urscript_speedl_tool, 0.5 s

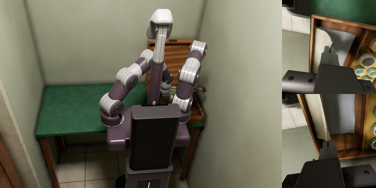R 390 1219 1304, 0 100 -2, -13 2 99, 2. L 220 1218 1285, 0 100 -3, -13 3 99, 2. Base. Camera 1350, 4 66 75, 100 -6 0

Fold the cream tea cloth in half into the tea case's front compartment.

speedl(in_tool([0.000, 0.009, 0.006, 0.02, 0.00, 0.00]), a=5) # right
rq_move(255) # right
speedl(in_tool([0.000, 0.009, 0.006, 0.01, 0.00, 0.00]), a=5) # left
rq_move(255) # left
set_base([0.000, 0.000, 0.000])
